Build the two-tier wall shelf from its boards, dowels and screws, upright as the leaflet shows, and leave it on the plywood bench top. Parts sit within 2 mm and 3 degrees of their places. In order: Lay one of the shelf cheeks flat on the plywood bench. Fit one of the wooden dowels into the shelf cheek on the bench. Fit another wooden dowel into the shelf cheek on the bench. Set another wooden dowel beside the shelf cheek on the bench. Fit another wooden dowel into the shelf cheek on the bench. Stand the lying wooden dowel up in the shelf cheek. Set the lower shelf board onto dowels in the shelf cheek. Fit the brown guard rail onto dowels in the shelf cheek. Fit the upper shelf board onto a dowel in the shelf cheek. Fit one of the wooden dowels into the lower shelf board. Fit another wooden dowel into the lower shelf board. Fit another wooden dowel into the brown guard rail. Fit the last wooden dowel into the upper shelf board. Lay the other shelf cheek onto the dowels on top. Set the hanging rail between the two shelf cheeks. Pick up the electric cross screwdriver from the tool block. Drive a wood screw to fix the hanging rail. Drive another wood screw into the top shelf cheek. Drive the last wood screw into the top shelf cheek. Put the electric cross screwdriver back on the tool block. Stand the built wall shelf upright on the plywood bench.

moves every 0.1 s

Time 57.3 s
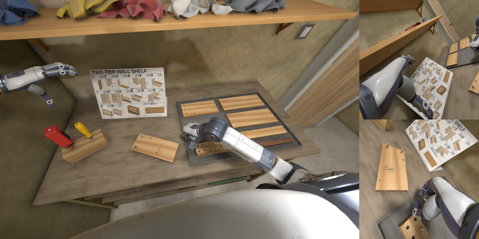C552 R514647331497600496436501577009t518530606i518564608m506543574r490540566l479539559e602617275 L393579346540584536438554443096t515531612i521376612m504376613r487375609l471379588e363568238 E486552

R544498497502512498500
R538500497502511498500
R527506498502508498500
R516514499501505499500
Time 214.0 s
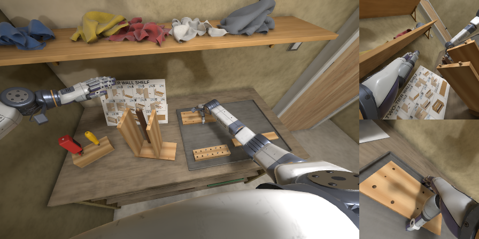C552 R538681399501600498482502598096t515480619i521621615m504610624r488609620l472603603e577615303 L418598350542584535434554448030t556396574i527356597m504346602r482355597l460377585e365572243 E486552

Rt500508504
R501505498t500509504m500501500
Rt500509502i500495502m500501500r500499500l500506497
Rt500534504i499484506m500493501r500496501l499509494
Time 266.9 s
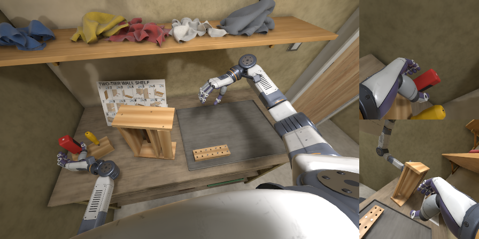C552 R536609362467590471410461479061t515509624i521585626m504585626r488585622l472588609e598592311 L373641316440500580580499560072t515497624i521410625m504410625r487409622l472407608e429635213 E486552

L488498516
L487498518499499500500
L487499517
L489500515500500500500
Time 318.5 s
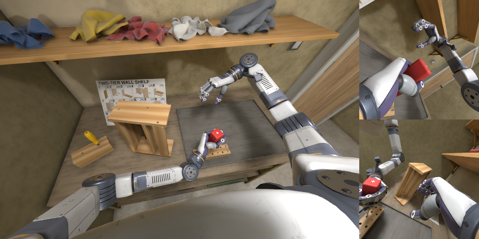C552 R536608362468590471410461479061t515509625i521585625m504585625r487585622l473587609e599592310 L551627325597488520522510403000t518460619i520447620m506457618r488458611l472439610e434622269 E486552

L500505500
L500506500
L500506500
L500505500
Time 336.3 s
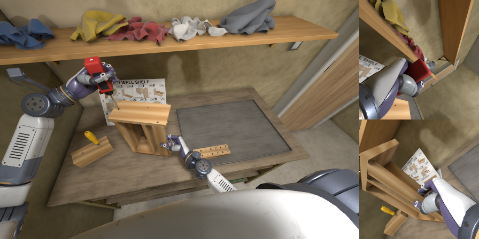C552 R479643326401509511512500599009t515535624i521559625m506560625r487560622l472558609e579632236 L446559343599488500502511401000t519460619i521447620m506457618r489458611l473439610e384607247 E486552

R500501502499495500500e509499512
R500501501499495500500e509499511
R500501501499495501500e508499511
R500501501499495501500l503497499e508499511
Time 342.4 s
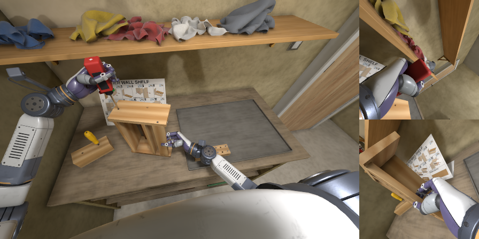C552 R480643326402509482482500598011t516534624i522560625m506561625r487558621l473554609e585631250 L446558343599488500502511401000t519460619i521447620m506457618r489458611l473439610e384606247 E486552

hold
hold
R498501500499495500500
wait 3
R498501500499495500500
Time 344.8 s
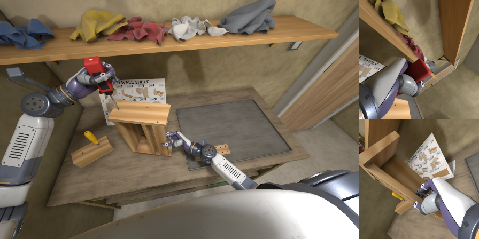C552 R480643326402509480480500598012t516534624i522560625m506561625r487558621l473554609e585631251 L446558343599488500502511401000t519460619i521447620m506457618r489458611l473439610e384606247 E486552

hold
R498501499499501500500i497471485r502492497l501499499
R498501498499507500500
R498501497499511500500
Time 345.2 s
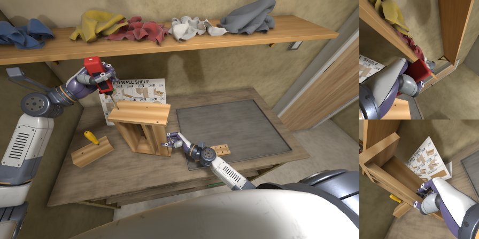C552 R480643326401509489489500599010t516535624i522560625m506560625r489559621l473555608e584631248 L446558343599488500502511401000t519460619i521447620m506457618r489458611l473439610e384606247 E486552

R498501497499512500500 L499505501
R498501497499511500500t506553461l501497499
R499501498499510500500
R499501497499507500500 L500505500
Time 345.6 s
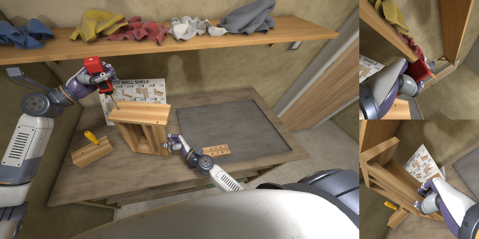C552 R480643325401509504504500600009t516536624i522560625m506560626r489560622l473557609e582631240 L446558343599488500501511401000t519460619i521447620m506457618r489458611l473439610e384606247 E486552

R500501496499504501500 L501505500
R501501494499504501500 L503505500
R501501491499505500500t507552463i497470485 L504505499
R502501489499505500500 L506505498
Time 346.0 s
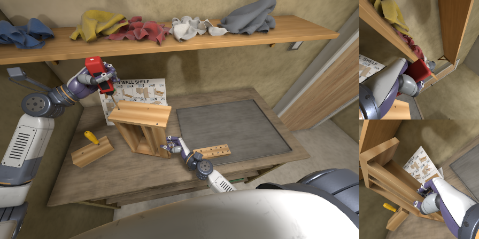C552 R480643322401509509509500600009t516536624i522560625m506561626r489560622l473558609e579631233 L447558342599488500501511401000t519460619i521447620m506457618r489458611l473439610e384606247 E486552

R504501489499505500500 L507505498
R505501490499506501500 L507505498
R505501490499506500500 L507505498
R504501489499506500500 L507504497
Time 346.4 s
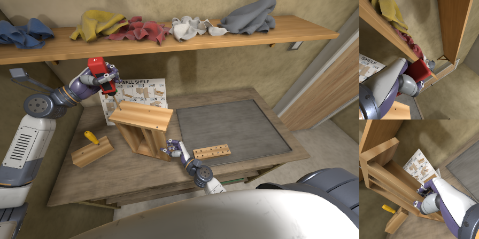C552 R481643319402509516516499599009t516536624i522560626m506560626r489560622l473558609e571630222 L450558341599489500501511401000t519460619i521447620m506457618r489458611l473439610e384606247 E486552

R505501489499506500500 L508504497
R505501490499506501500 L508505498
R504501491499505500500 L506505498
R504501493499504500500e490493484 L505505499
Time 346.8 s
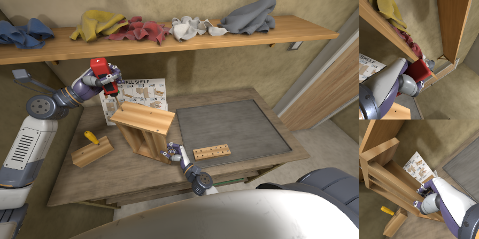C552 R481643315403509523523499597009t516536624i522560626m506560626r489560622l473558609e562627211 L452558340599489500502511401000t519460619i521447620m506457618r489458611l473439610e384606246 E486552

R504501495499503500500e497495490 L505505499
R504501497e500497494
Re502498497
hold
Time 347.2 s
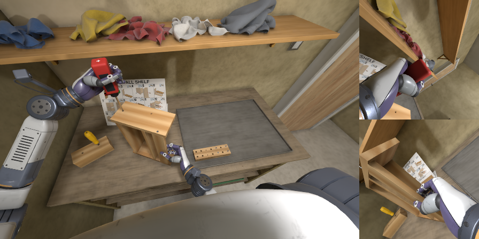C552 R481643314403509524524499597009t516536624i522560626m506561626r489560622l473558609e559626208 L452558340599489500502511401000t519460619i521447620m506457618r489458611l473439610e384606246 E486552

Rt507551463m499481490l502494498
hold
Rm501483491
R504501499498501500500m504487494
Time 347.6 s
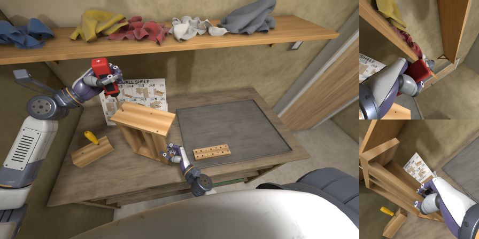C552 R481643314403509524524499597009t516536624i522560626m502560625r488560622l473557609e559625208 L452558340599489500502511401000t519460619i521447620m506457618r489458611l473439610e384606246 E486552

hold
Rt507551464m502484493l501494498
hold
Rt502530487i498484494m501492497r500495498l500497499 L502503500
Rt500501500i500500501m501500500r500500501l501500500 L502502500
Rt500498500i500502500m500502500r500502500l500502500 L502498500
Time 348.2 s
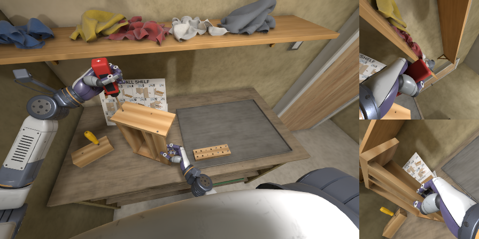C552 R481643314403509524524500597011t516535624i522561626m502561626r488561622l473558609e560625208 L453558340599489500501511401000t519460619i521447620m506457618r489458611l473439610e384606246 E486552

R503501499t500497499i501504499m500504499r500504500l499504500 L502493500
Rt500490499i500509499m500509499r500510499l498511500 L501488499
Rt499483500i499516499m500515499r500509499l498518500 L501484499
R506500498t499488501i499510500m501509500r500508499l500512500 L501482500e493489505
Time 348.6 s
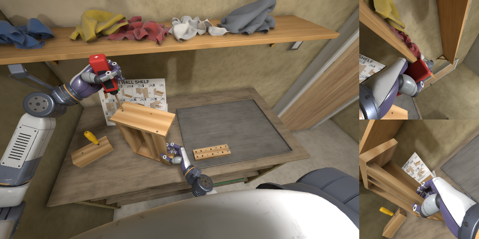C552 R482643314404509525525501597031t516525624i522571625m503571625r488569622l472570609e561625208 L453554340599488500501510400000t518460619i520447620m506457618r489458611l472439610e383604247 E486552

R515500495i499503500r499506500l501507500 L500482500e492487505
R528498495501499499500m501499500 L500484500
R538495497503495497500t500501500r499502500l500501500e540494502 L500487499
R536491505505491494500e562499524 L501489499
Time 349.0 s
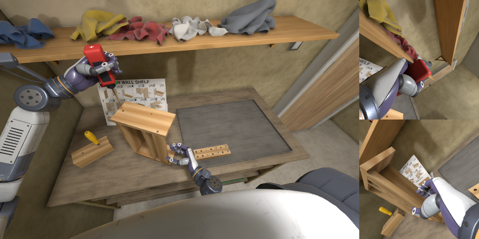C552 R492643312403511522522499597041t515519624i521574625m504575625r487575622l473577609e569623206 L453548340599487499501510400000t518460619i520447620m506457618r489458611l472439610e381600250 E486552

R523486517506488491500e578502554 L502492500
R510483525507487490500e584497580 L505495499501499499500
R505483528508486490500e582483598 L510498496502498495500
R505484526508486489500 L519501490504498491500
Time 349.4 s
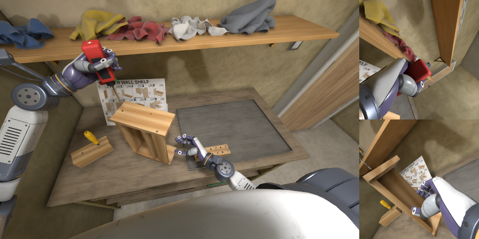C552 R498637320403522506503487599040t515519624i521574625m504574625r487575622l473577609e602620236 L454545339599484501503511401000t518460619i520447620m506457618r489458611l472439610e380600249 E486552

R506485524508486489500 L528501484506497487500
R507485522509486490500e524475554 L534501480507495485500
R506485520509485491500e510485536 L538501477507495484500
R505485519509485491500e503491527 L541503477507495485500
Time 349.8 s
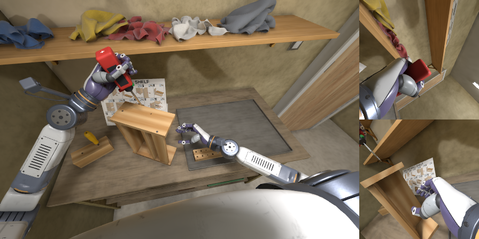C552 R501631329407536490480476595040t515519624i521574625m504574625r487575622l473577609e615610262 L467545332593464504511519402000t518460619i520447620m506457618r489458611l472439610e389611247 E486552

R504485519510486491500e499494524 L546506479506494486500
R504486519510486492500 L549509481504494489500e505498514
R504486518510485492500 L549514482502495492500e514504517
R505487515510485492500 L548517486499496496500
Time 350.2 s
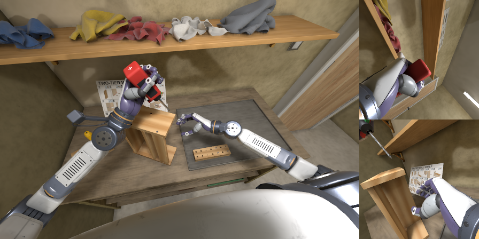C552 R503626336416549477458467584040t515519624i521574625m504574625r487575622l473577609e614608272 L487549324585448508523522405000t518460619i520447620m506457618r489458611l472439610e396615251 E486552

R506486514511486493500 L549519487498496499500
R507487514511486494500 L548522489497496502500
R507488513511485494500 L546525492496496505500
R508488512511485494500 L545526495495497507500
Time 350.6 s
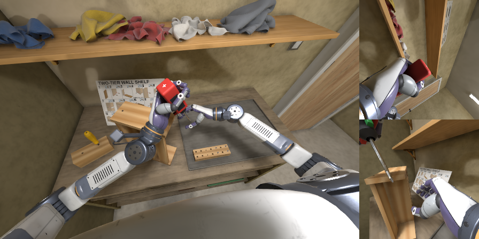C552 R505621341426560470440461570040t515519624i521574625m504574625r487575622l473577609e611606281 L504556321585448514528519406000t518460619i520447620m506457618r489458611l472439610e407620256 E486552

R509488512511485494500 L544528497494498509500
R511489512511486495500 L542530499493498510500
R513489512511485495500 L541532500493497511500
R515490512512485495500 L540533501493497511500
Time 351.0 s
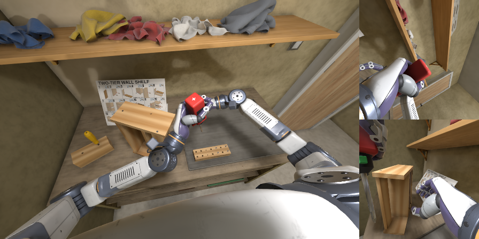C552 R511617347439572466423456546040t515519624i521574625m504574625r487575622l473577609e608604290 L525571320590463523530513406000t518460619i520447620m506457618r489458611l472439610e418623261 E486552

R517490512511485496500 L538534503494498511500
R519490512511485496500 L538536505494498511500
R520490513511484496500 L536536506494498510500
R522490514511484496500 L536537506495498509500
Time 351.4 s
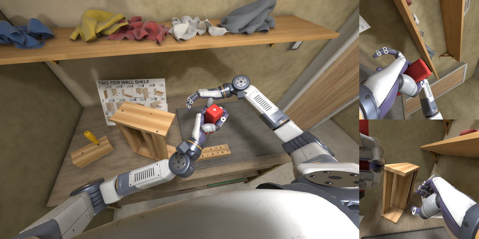C552 R519613352451580466413455520040t515519624i521574625m504574625r487575622l473577609e605600298 L541586322593478529531510406000t518460619i520447620m506457618r489458611l472439610e429624264 E486552

R524491515510484497500 L535538507496498509500
R526491515510484497500 L533539508497498507500
R527491516510484497500 L532541508498499504500e528500503
R525492515509486497500 L530541509499499502500e526496508
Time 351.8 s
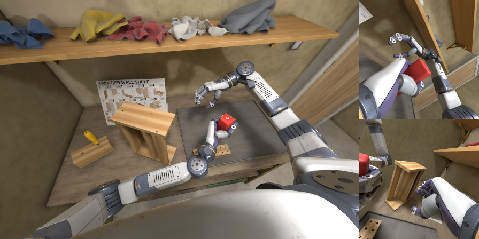C552 R530609359462587469410458493040t515519624i521574625m504574625r487575622l473577609e601595306 L555603326594487531533508406000t518460619i520447620m506457618r489458611l472439610e441626264 E486552

R520494512507488498500 L528540509500498501500e528496506
R513496507505492499500 L522538507e526498501
L515533504500499500500e518495505
R501499500 L507529502e510492512
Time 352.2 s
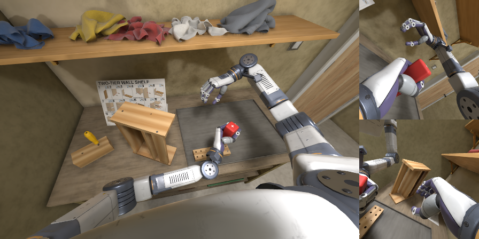C552 R536608362467590471411460479040t515519624i521574625m504574625r487575622l473577609e599591310 L564619329593486533534509407000t518460619i520447620m506457618r489458611l472439610e451624266 E486552

R499499500500500499500 L502524501e505491514
L500517501e503493510
L500508501e501497505
Le500499502
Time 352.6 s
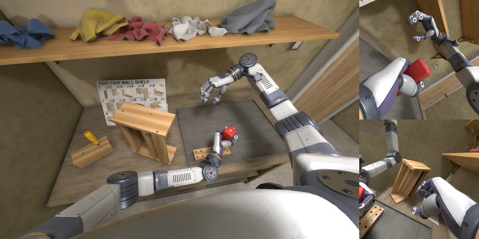C552 R536608362468590471410461479040t515519624i521574625m504574625r487575622l473577609e599591311 L565626329593486533535509407000t518460619i520447620m506457618r489458611l472439610e453621271 E486552

L500500499
hold
hold
hold
L499499501
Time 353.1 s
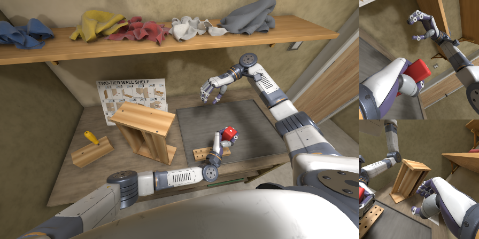C552 R536608362468590471410461479040t515519624i521574625m504574625r487575622l473577609e599591311 L565627329593487533535509407000t518460619i520447620m506457618r489458611l472439610e453621271 E486552

L498500501e499503496
L498502501e499502498
L499504500e500499502
L500505500e501496506
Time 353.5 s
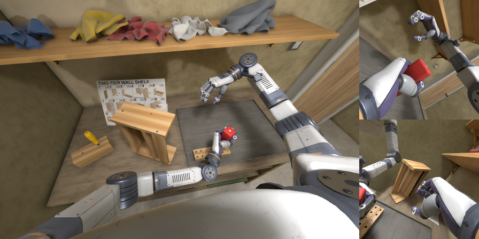C552 R536608362468590471410461479040t515519624i521574625m504574625r487575622l473577609e599591311 L564627330593487533535509407000t518460619i520447620m506457618r489458611l472439610e452622271 E486552

L500506500e502496506
L500506500e502496506
L500504500e502496505
Le501500501
